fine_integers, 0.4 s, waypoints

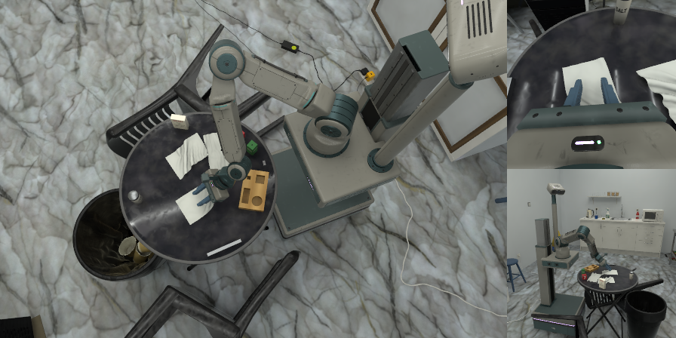R 558 25 750, 74 3 -68, 5 -100 0, 35. Base. Camera 498 395 2058, -12 -29 -95, -93 36 1
55757,2517,74983,-28591,-658,-12584,3526,0,0,0

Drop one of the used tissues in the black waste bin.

55404,2584,72598,-28650,-637,-12503,3526,-2,0,1
